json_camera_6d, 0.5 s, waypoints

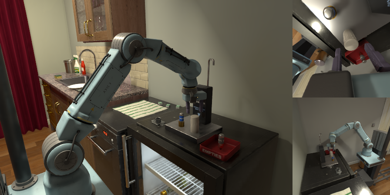R 204 63 946, 6 95 31, 98 -11 17, 53. Base. Camera 474, -4 -96 -28
{"arm": {"position": [0.204, 0.063, 0.946], "rotation": [-0.193, -0.293, 0.936, 0.980, -0.114, 0.166], "gripper": 0.053}, "base": [0.000, 0.000, 0.000]}

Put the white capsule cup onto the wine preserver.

{"arm": {"position": [0.206, 0.064, 0.939], "rotation": [-0.262, -0.258, 0.930, 0.964, -0.115, 0.239], "gripper": 0.058}, "base": [0.000, 0.000, 0.000]}
